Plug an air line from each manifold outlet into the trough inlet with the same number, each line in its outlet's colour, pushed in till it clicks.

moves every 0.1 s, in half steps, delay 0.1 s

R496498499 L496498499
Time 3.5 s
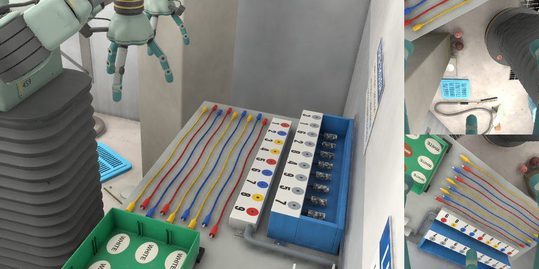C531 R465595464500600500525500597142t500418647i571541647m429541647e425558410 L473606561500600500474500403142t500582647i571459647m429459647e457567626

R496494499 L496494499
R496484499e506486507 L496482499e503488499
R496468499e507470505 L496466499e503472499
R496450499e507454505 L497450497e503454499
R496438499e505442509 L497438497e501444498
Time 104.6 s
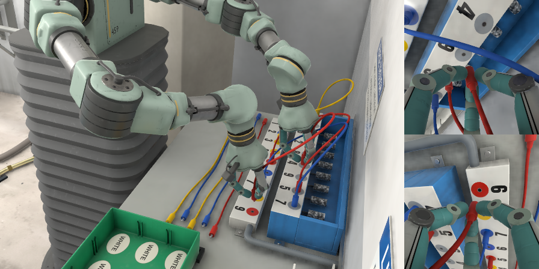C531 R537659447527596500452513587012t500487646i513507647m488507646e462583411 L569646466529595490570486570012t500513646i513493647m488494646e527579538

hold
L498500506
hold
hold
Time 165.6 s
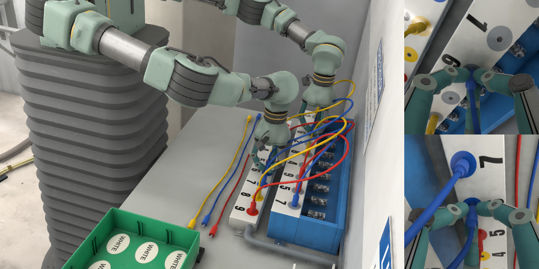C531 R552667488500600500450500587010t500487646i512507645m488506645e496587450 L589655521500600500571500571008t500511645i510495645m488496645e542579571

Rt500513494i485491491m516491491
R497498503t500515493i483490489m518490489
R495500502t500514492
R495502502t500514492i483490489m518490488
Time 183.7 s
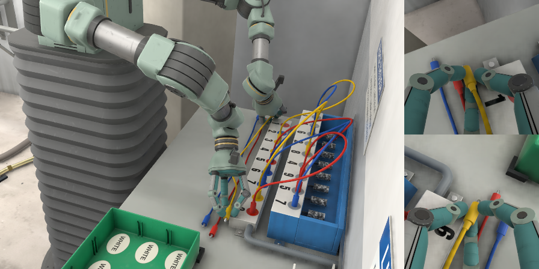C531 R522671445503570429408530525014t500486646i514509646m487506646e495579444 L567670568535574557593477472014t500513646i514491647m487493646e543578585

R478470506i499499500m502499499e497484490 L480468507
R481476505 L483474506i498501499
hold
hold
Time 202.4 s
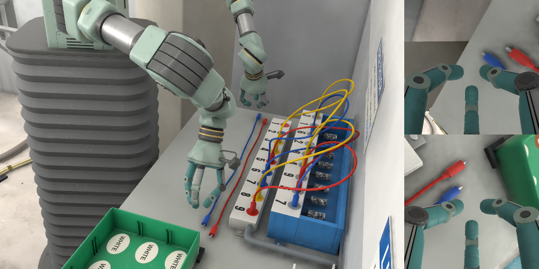C531 R504666448485588456404477487025t500480647i518510646m482510647e491569424 L554666584516588544566524429024t500520647i517490646m482490647e523569609

R499494502
hold
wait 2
R503508499499500497500 L504508501497500497500
R510520497498500495500 L509520499497500492500
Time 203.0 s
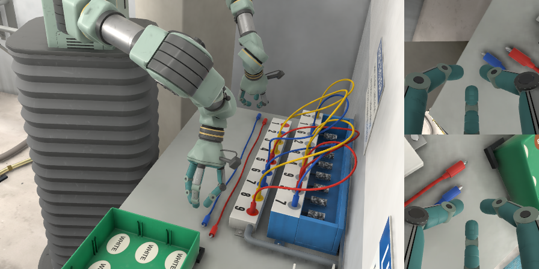C531 R504666448485588456404477487025t500480647i518510646m482510647e491569424 L554666584516588544566523429024t500520647i517490646m482490647e523569609

R517536496495502491500 L516536498495500485500
R522544494495502490500 L521544495494502483500
R517544494 L517542496493502484500
R510536497496500494500 L511534500495500490500
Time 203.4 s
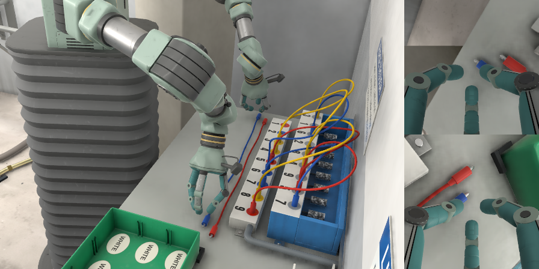C531 R507672446488588454403481488025t500480647i518510646m482510647e493574426 L557672583523588541567516428024t500520647i517490646m482490647e522575609

R501524503494502500500 L497524501504498495500
R497514507488504504500 L490516503512494498500
R493506508483506511500 L483508500522490500500
R489502511477508515500 L478504500528486500500
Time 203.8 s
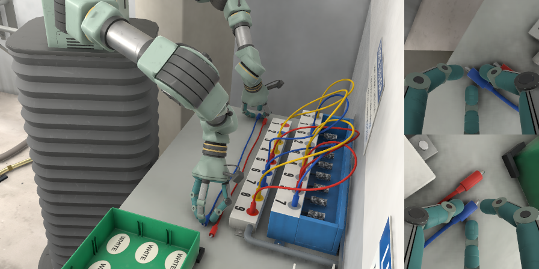C531 R508677446487586450403480490024t500480647i518510646m483510646e497577430 L558676583525586544569516430024t500520647i517490646m483490646e522579604

R489502511474508518500 L474502501533484502500
R489502513471510519500 L473502502533484502500
R487502512471508519500 L473504502533484502500m498499501e486544426
R487502512474508518500 L473504502533484502500t500501500m498499501e481550433
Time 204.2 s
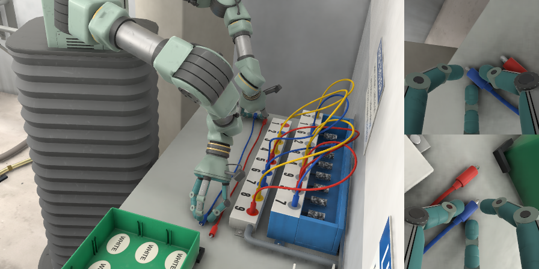C531 R507677448477576439405470499023t500481646i518510646m484510646e505580441 L554677583520576562575529440023t500519646i517490646m484490646e521582591

R488502508476506516500t500498501 L478504502530486501500m498499501e480552443
R493502506480506514500m498500501 L485504500526492499500e479548444
R498502506481504510500 L491504496522496500500t500503501m497499501e478542453
R499502504484502509500t500497501 L494504493518498498500e478536457
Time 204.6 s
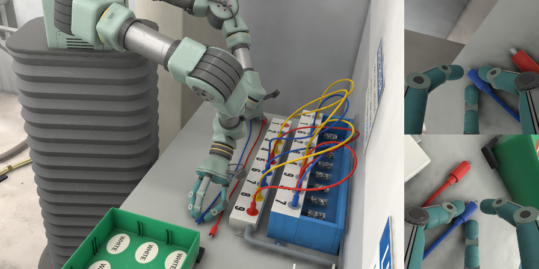C531 R505677449468564430408462508023t500481646i518510646m483510646e509584450 L551677583515564575579538452023t500518646i517490646m484490647e518589582

Re506520522 L494504493e485532473
Rt500502501i497498500m502497500 L494502493506500500500t500499501i497502500m502503500e488524487
Rt500503501i496498500m504497500 Lt500497501i496503500m503504500
Rt500504500i496498500 Lm504504500
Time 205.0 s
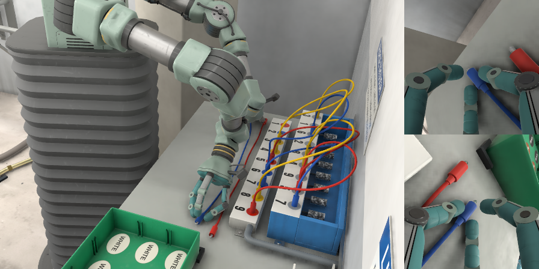C531 R506677449466559427409460510020t500483646i516510646m484510647e510586452 L551677582515559579580540455020t500517646i516490647m485490647e516593579

R497500501t500501500i500499500m501499500 Lt500499500i498502499m502502499
Rt500502499i497498498m503497498 Lt500499499i496502498m504503498
Lt500497499i496502498m505504498
Rt500503499i496498499m504496498 L497500503
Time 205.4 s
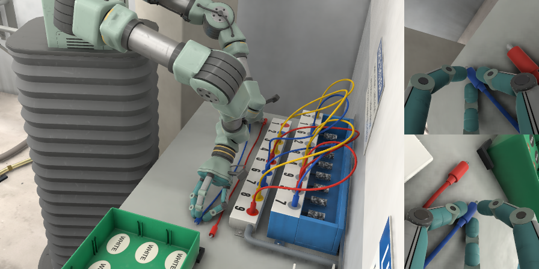C531 R506677449466559427409460510014t500485646i513508646m487509646e510586452 L551677582515558580580540455014t500515646i512493645m487492646e516593579

Lm503503498
Lm503504498
R497498501
hold
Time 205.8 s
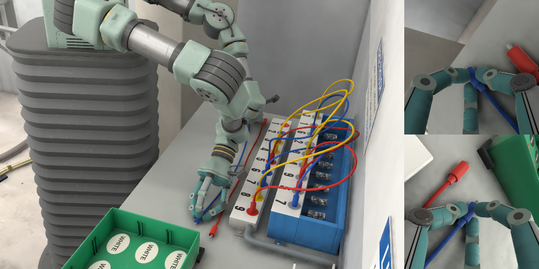C531 R506677449466559427409460510011t500486646i510506645m487509646e510586452 L551677582515559580580540455011t500514646i510494645m488491646e516593579

R497494501 L497496503
R497486501 L497488503
R497474501 L496474505
R497460501 L499460504498500499500
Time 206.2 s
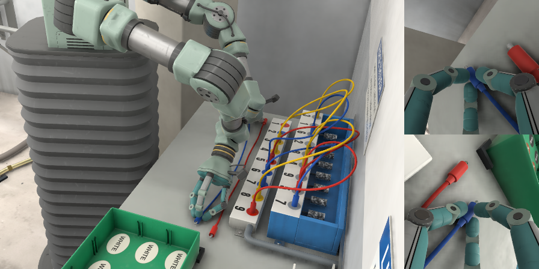C531 R506676449466559427409460510011t500486646i510506645m488508646e510585452 L551676582515559580579541455011t500515646i510494645m488491646e516592579

R499446502498502493500 L498446499494498493500
R502436505498504482500 L501436492490494487500
R506430507499508465500 L502430479480488475500
R512432509498510450500e483450457 L505432470471484465500m502505498
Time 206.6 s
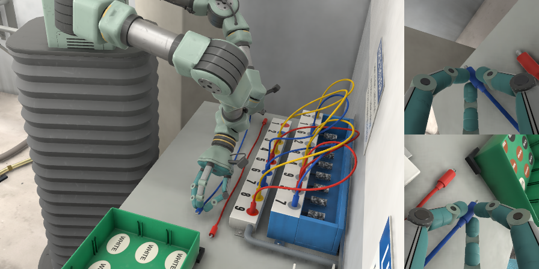C531 R506666449470561427406468512011t500486646i510506645m488508646e510577448 L551666580517562577583533455011t500515646i510494645m488491646e520582583

R516444508498514439500e480460458 L510444463466480456500
R521460506498514435500 L515460463464478454500
R525480501500514435500 L521482463464478456500
R529498496500512440500m502496499 L528498466465480458500
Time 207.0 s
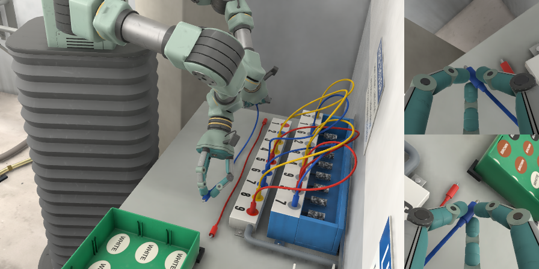C531 R510659450488569428402504520011t500486646i510506645m488508646e506571441 L554659573526571565593501462011t500515646i510494645m488492646e522575590

R534518490499510452500 L539516472473486466500
R534532483499508465500 L546530482480490475500
R531536480498504478500 L545534490489494485500
R524530482499502487500 L536530495493496491500
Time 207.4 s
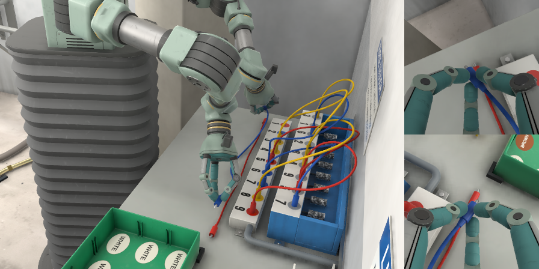C531 R517664447501570428407528525012t500486646i510506645m488508647e505575439 L562663569533575557594480471011t500515646i510494645m488492646e521581591

R513518488 L520516497
L508506501
hold
hold
